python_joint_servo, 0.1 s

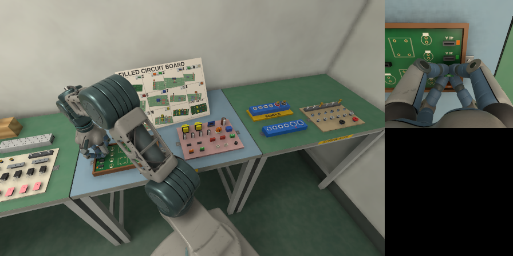R joints -5 -13 29 95 0 56 -5, 623 142 797, 1 0 -100, 92 38 1, 6, tips 0 -12 155, 12 0 155, 0 13 155, -12 0 156. Torso joints 463. Base. Head -37 45. Camera 3 114 1437, 56 -42 -71, -60 -80 0
arm.servo_j([-0.082, -0.231, 0.504, 1.655, -0.001, 0.974, -0.080])
arm.gripper.move(0.006)
arm.move_thumb(0.000, -0.012, 0.155)
arm.move_index(0.012, 0.000, 0.155)
arm.move_middle(0.000, 0.013, 0.155)
arm.move_ring(-0.012, 0.000, 0.156)
torso.move(0.463)
base.move(0.000, 0.000, 0.000)
head.move(-0.644, 0.793)

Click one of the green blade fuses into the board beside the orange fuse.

arm.servo_j([-0.082, -0.230, 0.522, 1.657, 0.001, 0.964, -0.080])
arm.gripper.move(0.000)
arm.move_thumb(0.000, 0.005, 0.145)
arm.move_index(-0.016, 0.000, 0.136)
arm.move_middle(0.000, -0.014, 0.138)
arm.move_ring(0.016, 0.000, 0.136)
torso.move(0.462)
head.move(-0.642, 0.793)
